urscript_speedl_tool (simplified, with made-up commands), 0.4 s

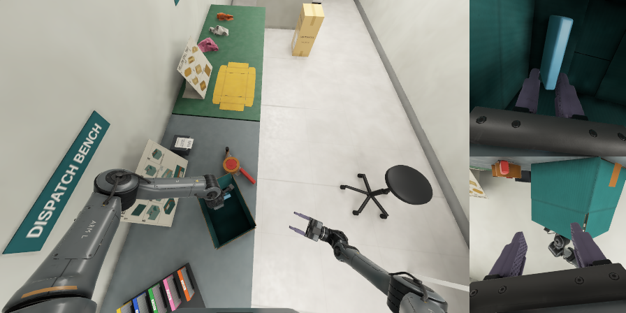R 305 874 58, -91 7 41, -38 25 -89, 64. L -99 873 168, -7 98 18, 42 19 -89, 26. Base. Head 0 64. Camera 1004, 0 90 44, 100 0 0

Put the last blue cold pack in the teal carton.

right: speedl(in_tool([0.000, 0.000, 0.000, 0.00, 0.00, 0.00]), a=5)
right: rq_move(81)
left: speedl(in_tool([0.016, 0.031, -0.266, -0.03, 0.08, -0.16]), a=5)
left: rq_move(185)
set_base([0.000, 0.000, 0.000])
set_head([0.00, 0.00])
